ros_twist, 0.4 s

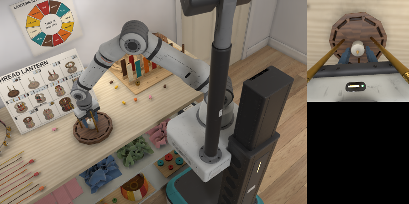R 432 454 55, 5 1 -100, 11 -99 -1, 47. Base. Camera -518 619 1092, 61 -33 -72, -56 -83 -9

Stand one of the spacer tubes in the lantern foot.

twist: {linear: {x: 0.000, y: 0.001, z: 0.118}, angular: {x: 0.00, y: 0.00, z: 0.00}}
gripper: {position: 0.047}
cmd_vel: {linear: {x: 0.000, y: 0.000}, angular: {z: 0.000}}
